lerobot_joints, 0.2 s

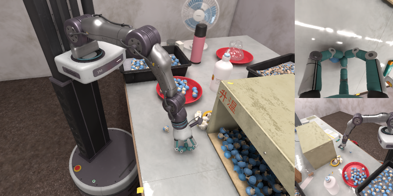R joints 0 80 74 6 60, 565 -3 11, 35 0 -94, 47 -87 18, 5, tips 0 -9 111, 8 5 111, -8 4 111. Torso joints 691. Camera 685 -454 646, -44 63 -64, 83 56 -1
{"j1.pos": 0.4, "j2.pos": 79.8, "j3.pos": 74.0, "j4.pos": 5.7, "j5.pos": 59.6, "grip.pos": 4, "thumb_x.pos": 0.0, "thumb_y.pos": -9.0, "thumb_z.pos": 110.9, "index_x.pos": 7.9, "index_y.pos": 4.6, "index_z.pos": 111.3, "middle_x.pos": -7.6, "middle_y.pos": 4.4, "middle_z.pos": 111.3, "t1.pos": 690.5}

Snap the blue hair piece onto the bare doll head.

{"j1.pos": 0.5, "j2.pos": 78.2, "j3.pos": 73.3, "j4.pos": 10.8, "j5.pos": 48.4, "grip.pos": 6, "thumb_x.pos": 0.0, "thumb_y.pos": -12.0, "thumb_z.pos": 110.9, "index_x.pos": 10.4, "index_y.pos": 6.0, "index_z.pos": 111.3, "middle_x.pos": -10.1, "middle_y.pos": 6.1, "middle_z.pos": 111.4, "t1.pos": 690.5}
